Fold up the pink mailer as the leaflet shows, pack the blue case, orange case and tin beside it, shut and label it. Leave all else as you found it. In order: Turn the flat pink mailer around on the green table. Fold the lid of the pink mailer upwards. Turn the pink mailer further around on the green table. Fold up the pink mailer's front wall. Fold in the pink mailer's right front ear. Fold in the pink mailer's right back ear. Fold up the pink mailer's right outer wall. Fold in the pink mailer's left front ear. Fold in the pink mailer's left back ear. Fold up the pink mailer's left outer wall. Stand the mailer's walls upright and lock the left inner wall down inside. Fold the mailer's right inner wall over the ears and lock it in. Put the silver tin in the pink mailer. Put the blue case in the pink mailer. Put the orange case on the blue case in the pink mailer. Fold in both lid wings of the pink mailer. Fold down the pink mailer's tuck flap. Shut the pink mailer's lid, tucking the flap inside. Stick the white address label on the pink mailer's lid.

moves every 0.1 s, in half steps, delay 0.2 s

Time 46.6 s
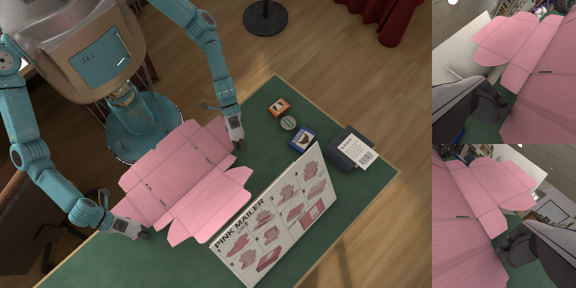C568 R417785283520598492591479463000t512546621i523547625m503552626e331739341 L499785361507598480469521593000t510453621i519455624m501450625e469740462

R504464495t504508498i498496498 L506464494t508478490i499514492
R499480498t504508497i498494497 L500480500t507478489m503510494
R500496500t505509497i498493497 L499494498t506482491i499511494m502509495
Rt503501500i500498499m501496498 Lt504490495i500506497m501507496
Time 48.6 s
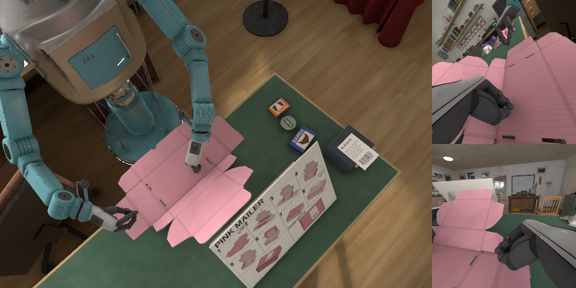C568 R411771297563570533558486420000t512543621i523549625m503551626e314749351 L462780342500600495529504596000t513456622i523451625m503449626e460731436

R436528549503506501500 L500526500
R433528551497504507500t501500501m501498499 L501524502m500502499
R435526550492502510500 L502520503
R442526547488502510500 L502520503
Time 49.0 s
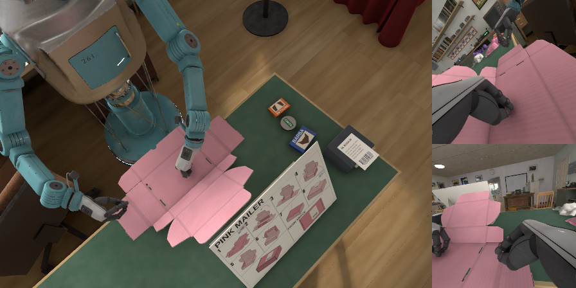C568 R401773305570563534552489415000t512543621i523549625m503551626e301751361 L454784339498600495542505591000t513456622i523451625m504449625e456731432

R455520544486504507500 Lm500499501
R468514542485506503500
R483514540490512492500 L503520505t502489496i499506497m500503499
R492526543504520483500 Lt504479490i497513493m501507496
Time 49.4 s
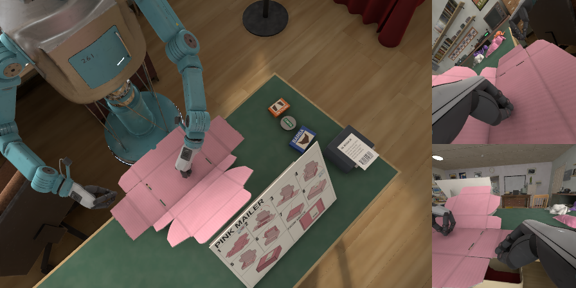C568 R387778317566570526550485415000t513543622i522550626m504551626e288750371 L453784338498600494542506591000t513457622i523452625m504451624e455731431

R489570560524528482500 Lt504475488i497516492m501508496
R484602568541532483500 Li498516492m501508496
R491584542543530479500 Lt507477489i502516492
R505542504537526473500 Li501515492
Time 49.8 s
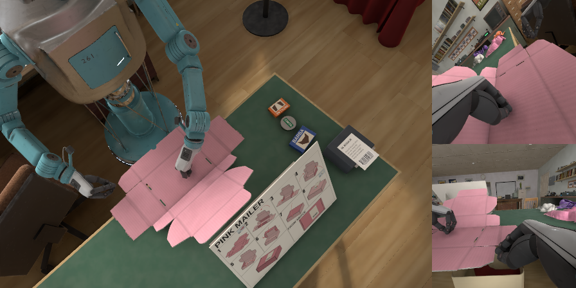C568 R384782324573565518539481410000t513543622i522550626m504551626e286754388 L453784338498600494542506591000t511454621i519453624m504451624e455731431

R518520491533516474500 Lt508477489i500515492
R529516500531506475500
R541516519533498474500e525512491 Lt505485493i500509495m501506498
R552514536531496470500 Lt504493496i501504498m501503499
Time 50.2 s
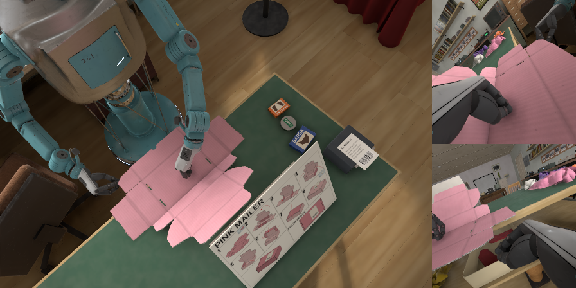C568 R384796331587546518519504402000t513543622i522550626m504551626e289757396 L453784338498600494542506590000t511453621i520455623m503451624e455731431

R563508549526494466500 Lt503501500i503499501m500500501
R567502555520492465500 Lt502505501i503496502m500498502
R567496555511492466500e571524542 Li502496502
R565494553503496467500e571518542
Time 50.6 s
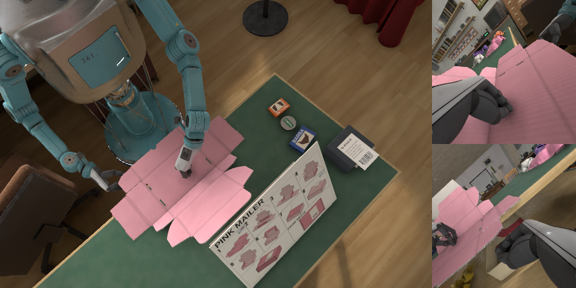C568 R393798337594523527522521405000t513543622i522550626m504551626e298761398 L453784338498600494542506591000t512454621i521454624m503451624e455731431

R564494554497500473500i500499500 Lm499497502
R563492552492502477500e568508542 Lt500503500
R560488549490502480500e550502529 Li501495501
R553480542487502487500e531500518
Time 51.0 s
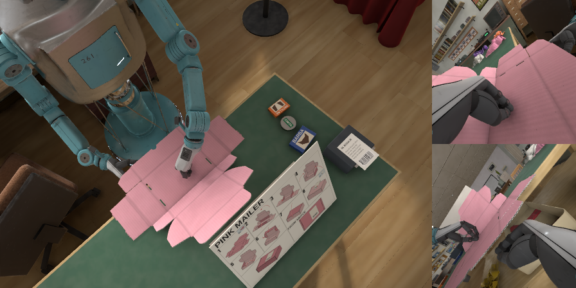C568 R409796350595496531532520407000t513543622i523550626m504551626e314766407 L453784338498600494542506591000t512456621i523454624m503451624e455731431

R532470524482506495500e507498514 Li501496502
R511464510479506501500e486496511
R501460504475504509500e473496506
R502458503472502516500t501499500i499498499e466496499
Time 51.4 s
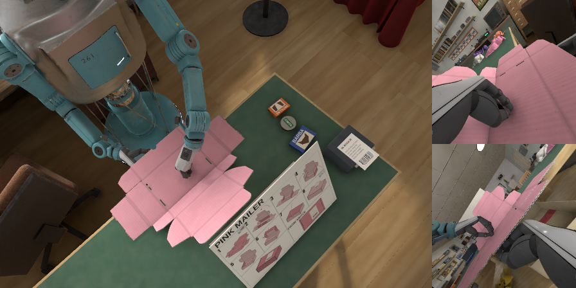C568 R419791358595489530530507405000t513543622i523550626m504551626e321766412 L453784338498600494542506591000t512457621i523453624m503451624e455731431

R506462501464498521500e460498478
R508468497458492527500 Li502495502
R508472497453486531500i500499500
R505474497451480532500
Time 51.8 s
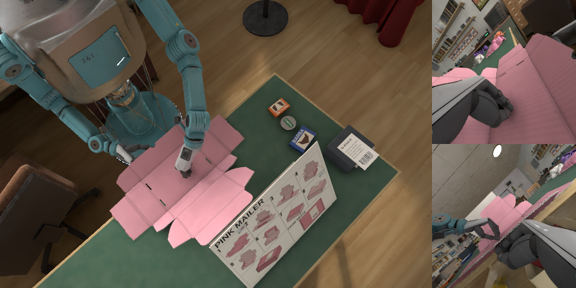C568 R419784359596505529529491405000t513543622i522549625m504551626e314765412 L453784338497600494542507591000t512458621i523453624m503451624e455731431

R504474495454478528500m500499499 Lm499497502
R503474493459480522500e453428292
R507478488459482522500e488410302
R516480477455484527500e524402324
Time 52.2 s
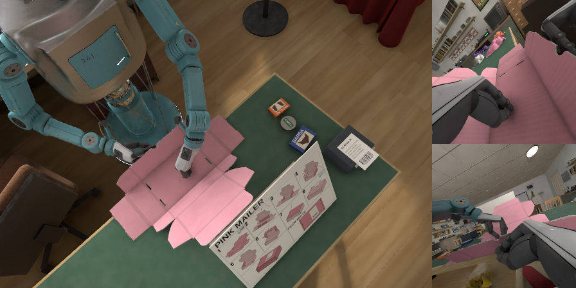C568 R420780359589532533542471414000t513542622i522550625m504549625e300761385 L453784338498600494542507591000t512458621i523454624m503451624e455731431

R526482466453484531500
R529482464453484531500
R532482465452486529500
R532482465451488527500
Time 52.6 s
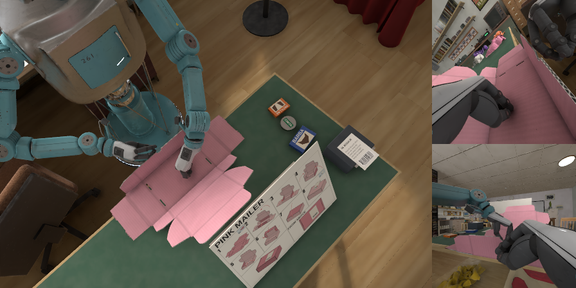C568 R422776357578556530558456431000t513542622i522549625m504549625e302742349 L453784338498600494542506591000t512458621i523453624m503451624e455731431

R534488464453490526500
R536500464455490527500
R539510465463492524500e571450466
R542512466470496520500e576444470
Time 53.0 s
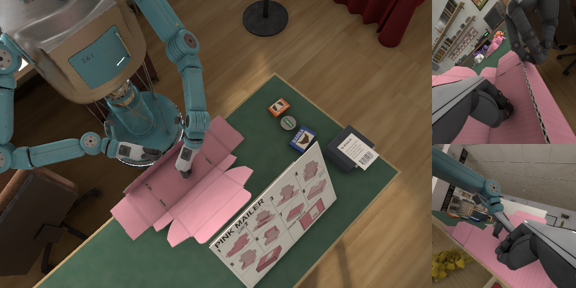C568 R428773350561579511574449456000t513542622i522549625m504549625e314728335 L453784338498600494542506591000t512458621i523453624m503451624e455731431

R520508475478498514500e552452478
R484500494489500505500e502474489 Li501496501
R468500506
R481500503502502499500 Lm500498502
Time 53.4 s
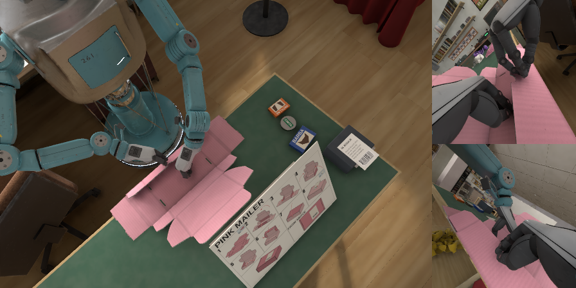C568 R433775344549587495582452471000t513542622i522549625m504549624e326718329 L453784338498600494542506591000t512458621i523453624m503451624e455731431

Lt501502501
hold
hold
R480500506507502496500
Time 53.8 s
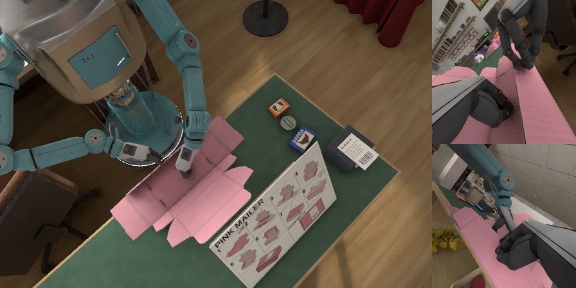C568 R428774345549587493582451471000t513542622i522549625m504550625e323717328 L453784338498600494542506591000t512458621i523453624m503451624e455731431

R455498515515506490500 Lt500501500
R437514520521508491500
R433530518522510493500
R428540518521510499500
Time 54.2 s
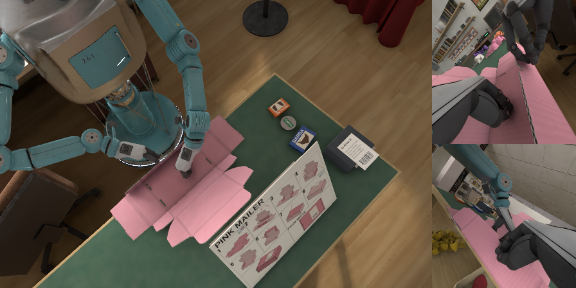C568 R424774347552585497580450467000t513542622i522549625m504550625e318718329 L453784338498600494542507590000t513458621i523452624m503451624e455731431

R432538516517510501500 Lm500498501
R456526510510506501500 Li500498501
R485510503504502499500 Lt501500501m500499501
hold
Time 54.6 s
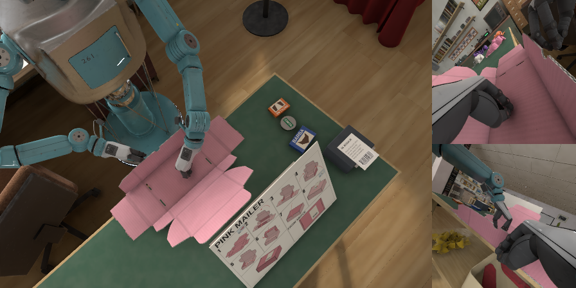C568 R410780351554584504576454454000t513542622i522549625m504550625e305721333 L453784338498600494542506590000t513458621i523452624m503451624e455731431

hold
hold
hold
hold
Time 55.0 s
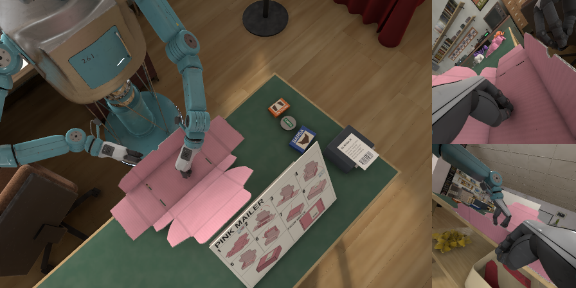C568 R407782352554584506575454453000t513542622i522549625m504550625e303721334 L453784338498600494542506590000t513458622i523452625m503451624e455731431

R502502499
hold
Lm500500501
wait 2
R481500472508508487500
R460498445517512475500
R443500434519510474500
R444500436516504480500
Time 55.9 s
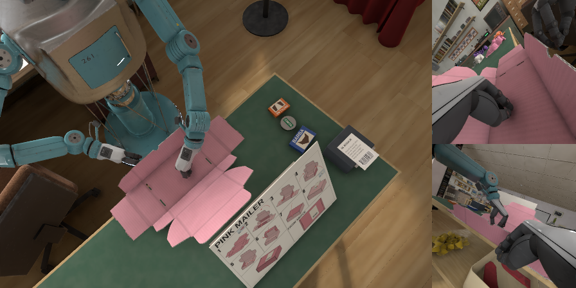C568 R405781348560580507571452448000t513542622i522549625m504550625e301722335 L453784338498600494542507590000t513458622i523452625m503451624e455731431

R450500437511498491500
R460500438507494496500 Lm501500501
R496492438501488497500
R533482440493484500500
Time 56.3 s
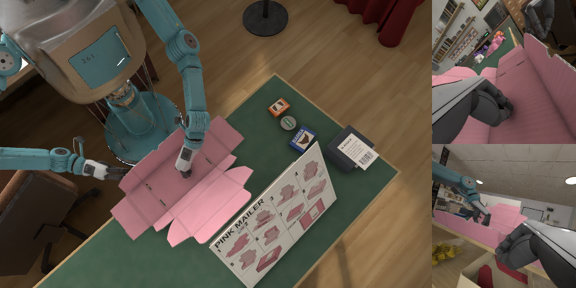C568 R394781335568572513564449443000t513542622i522549625m504550625e290717339 L453784338498600494542507590000t513458622i523452625m503451624e455731431

R551474443486482504500
R553472449482482509500e540486474
R546478465477482515500e537484476
R543484482474482519500e533486481
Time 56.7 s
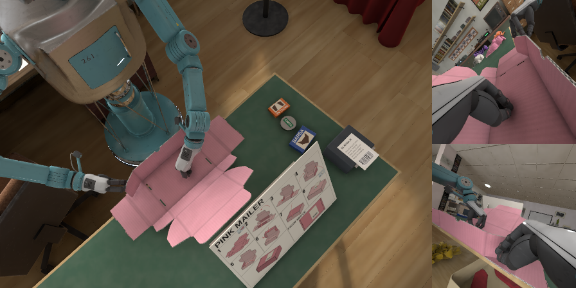C568 R400777323566574516571447454000t513542622i522549625m504550625e292715337 L453784338498600494542507590000t513458622i523452625m504451625e455731431

R538488492474484522500e527492487
R536488496474486522500
R533490507478486521500
R531490515483488521500i500499500
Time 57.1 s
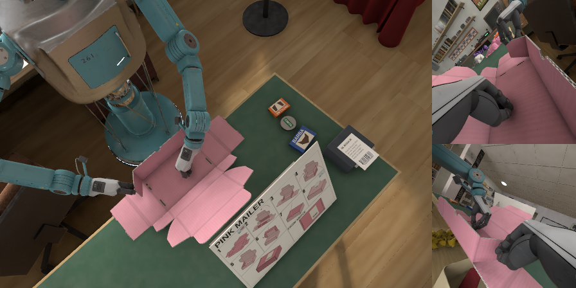C568 R407774319555583510581450470000t513542622i522549625m504550625e299713332 L453784338498600494542506591000t513459622i523452625m504451625e455731431

R532490520485490517500
R530492524484492513500
R528494536486490507500
R522496545489492502500
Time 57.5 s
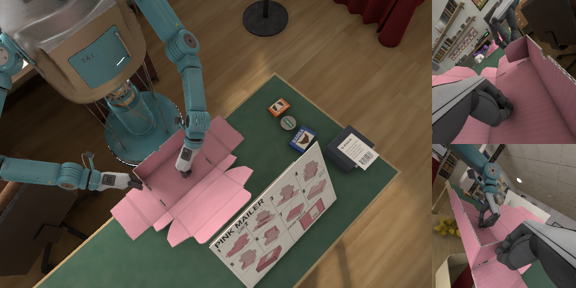C568 R413772322542591502590459484000t513542622i522548625m504550625e304714331 L453784338498600494542507591000t513459622i523452625m504451625e455730431

R490502518494504502500
R455506482495516503500
R432508458497522502500
R432506458500524500500
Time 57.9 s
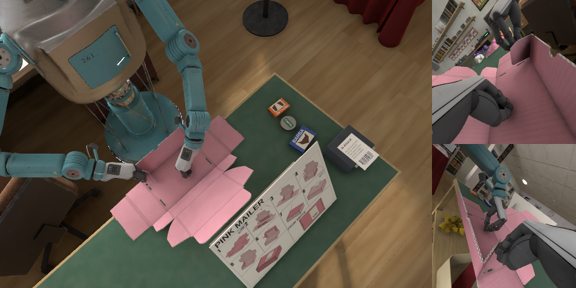C568 R414771327538592495592462489000t513542622i522549625m504550625e305719333 L453784338498600494542507591000t513459622i523452625m504451625e455730431

R458504472500516500500
hold
hold
hold
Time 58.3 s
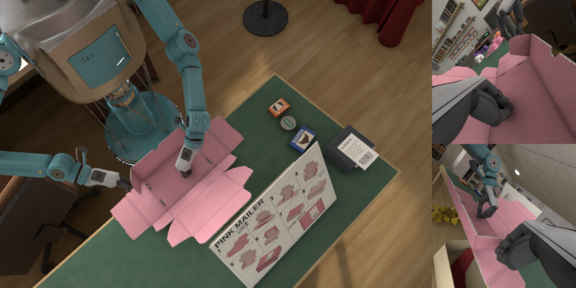C568 R403772320536592489590462477000t513542622i522549625m504550625e294718337 L453784338498600494542507591000t513459622i523452625m504451625e455730431

R500502500
R501500480507510500500t501498500i500501500m500501500
R502498444517528501500t501489501i501510501m500511501
R508500428524538501500t501478502i501520502m500524503
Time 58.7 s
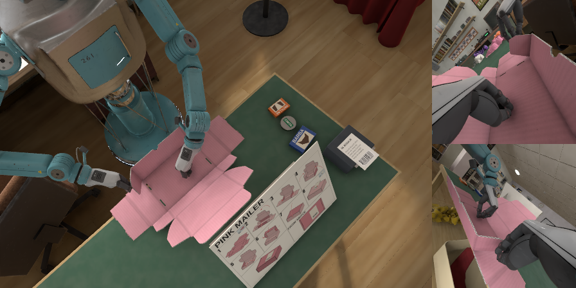C568 R403772320536593489590462477000t513542622i522549625m504550625e294718337 L453784338498600494542507591000t513459622i523452625m504451625e455730431

R517506441531538499500t500477501i500524500m500518500
R520510451534536497500t500485500i499518499m500512498
R521510448533534495500i498509499m500507498
R521510441530534495500
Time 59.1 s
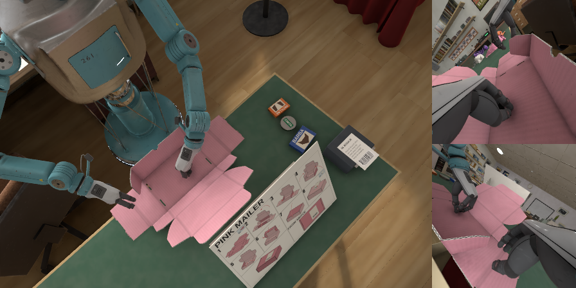C568 R405773308535594498580469448035t514520624i523570626m504570626e298720336 L453784338498600494542507591000t513459622i523452625m504451625e455730431

R524510434529536493500t501500501
R528516434531534492500
R538520437530530490500
R542520444527528490500
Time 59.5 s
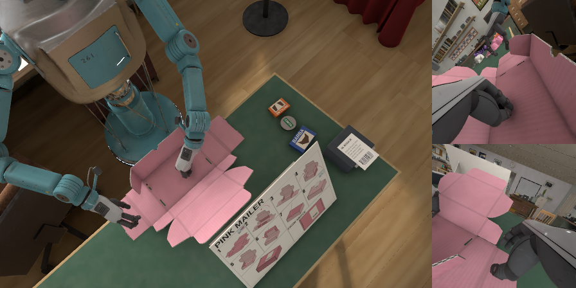C568 R409775296540591510563481425044t514517624i521576626m504576625e306724335 L453784338498600494542507591000t513459622i523452625m504451625e455730431

R542520447524526489500
R549516466524520489500
R566512495525510486500
R571510521523502485500
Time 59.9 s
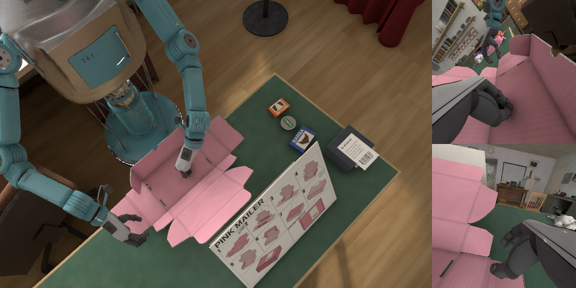C568 R418778285550585519546493411044t515517624i521576626m504576625e319728334 L453784338498600494542507591000t513459622i523452625m504451625e455730431

R559516528519500485500 Li500499500
R529510529517496489500
R494490530513492491500
R471472529512490492500
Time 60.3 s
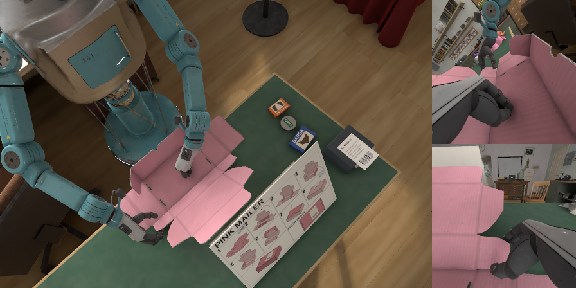C568 R431780290558575531544503410044t515517624i521576626m504576625e332731335 L453784338498600494542507591000t513459622i523452625m504451625e455730431

R466468532509490492500 Lt500499500
R472470537509488492500
R483470551510486493500i500499499
R502472558508486495500
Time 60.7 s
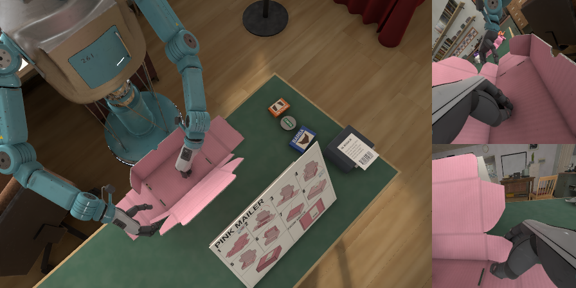C568 R426775297560569541550507414044t515517624i521577626m504576625e324731335 L453784338498600494542507591000t513459622i523451625m504451625e455730431

R523482557507488493500e494500499
R542492546505492492500i500498500
R558500534505498492500i500498500
R539500513503502498500
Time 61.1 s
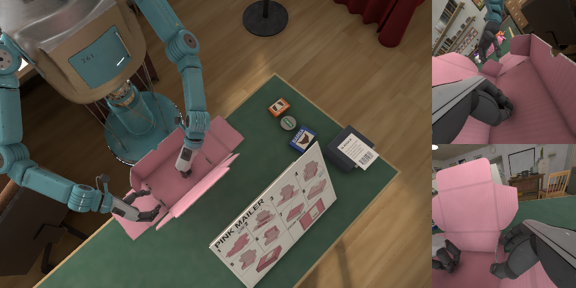C568 R427770308559563549558509419044t515517624i521577625m504576625e319731335 L453784338498600494542507591000t513459622i523451625m504451625e455731431

R494494483502506503500
R459492452501510504500
R451502432499516506500
R463510440501516504500
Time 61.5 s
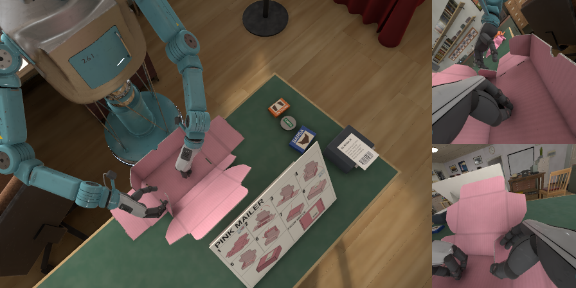C568 R432769310561562550557510418044t515517624i521575625m504576625e323732335 L453784338498600494542507590000t513458622i523451625m504451625e455731431

R484506468i500501500
R496502491501504502500
hold
hold
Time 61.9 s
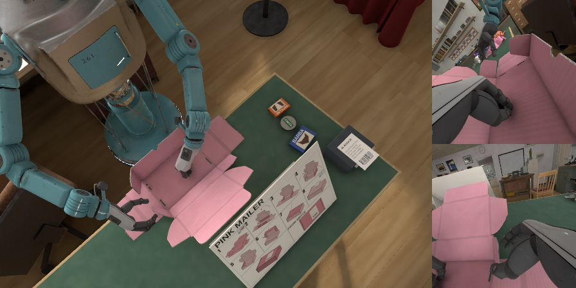C568 R425769299564563544549511413044t515517624i521575625m504576625e319730335 L453784338498600494542507590000t513458622i523451625m504451625e455731431

R463514505496514498500t500503500i500498500m500497500 Li500500501
R428524514494526494500t500505500i500496500m500495500
R413524528492528488500t500505500m500495500
R422516539493522486500t500505500i500496500m500495500
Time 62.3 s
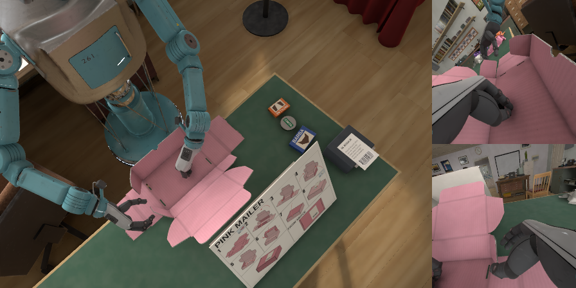C568 R423770299565564541545511411043t515518624i521576625m504576625e316730335 L453784338498600494542507590000t513459622i523451625m504451625e455731431

R436516556495516482500t500504500i500496500m500495500
R448516567498512475500t500504500i500496500m500495500 Lt501489496i499507497m500503498
R457518573503512467500t500504500i500496500m500495500 Lt503478490i498514493m500507496
R459518569508514461500t500505500i500496500m500495500 Lt504474487i497517491m501508495
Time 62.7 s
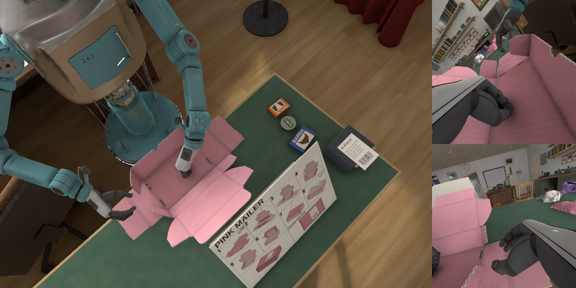C568 R405774309578557525529501404030t515524625i521570625m504568625e296735346 L453784338498600494542507590000t513459622i523452625m504451625e455731431

R454526554512518456500t500505500i500496500m500495500 Lt505475488m501508496
R449540536514524455500t500505500i500496500m500495500
R447562518513528458500t500505500i500496500m500495500
R454580506514528462500t500505500i500496500m500495500 Lt508476489i500517491
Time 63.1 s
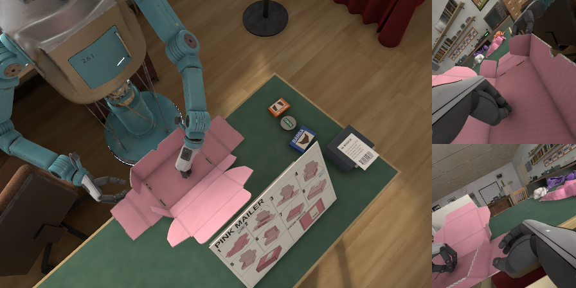C568 R398776321592535519521499402020t515529625i521565625m504563625e286748369 L453784338498600494542507591000t511455621i518453624m504451624e455731431

R476578496510524465500t500505500i500496500m500495500
R504560488506520465500t500505500i500496500m500495500 Lt506484493i500512495m502506498
R539532475500512471500t500505500i500496500m500495500 Lt504492496i500506497m502503499
R557510467497504478500t500505500i500496500m500495500 Lt503500499i501500500m501500501
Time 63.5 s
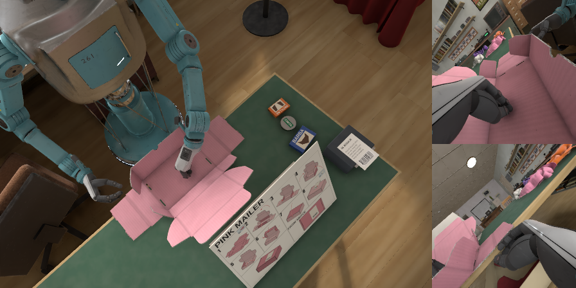C568 R389789322600507503502505400009t515535625i521561625m504557625e291757387 L453784338498600494542506590000t512453621i521454624m502451624e455731431

R544486476495498484500t500505500i500496500m500497500 Lt502504500i501498501m500499501
R519468492493492493500i500496500 Li501497501
R504458499493490500500i500495500
R507454500496490505500t500503498i500498499m500499499 Lt501501500m500498501
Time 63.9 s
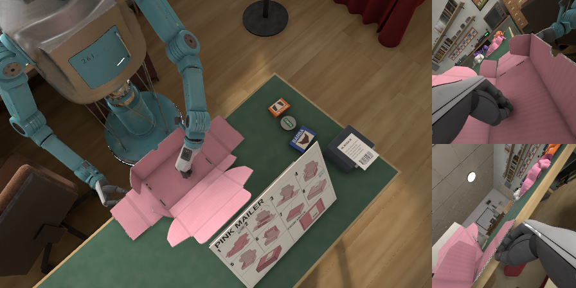C568 R397790317599488499499502400000t515541625i521555625m504551626e305762383 L453784338498600494542506591000t512458622i522453624m503451624e455731431

R518458495499490513500t501513495i500492497m500496498
R531462492500488519500t501516494i500491496m500495497
R537466490504486521500t501507498i500497499m500498499
R538468489505484523500t500503499i500499499m501500500
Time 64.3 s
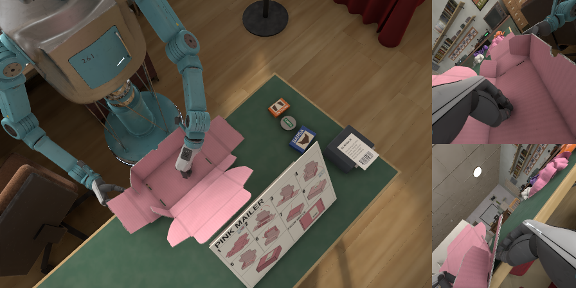C568 R400782317600494507507500400000t515544624i521553625m504550625e300759379 L453784338498600494542506591000t512458621i522453624m503451624e455731431

R532474494501480528500
R527480497495474532500t502512496i499492497m500496498
R522484500489472534500t503522490i498485494m500492496
R523484499487472532500t504528485i498481491m501490494
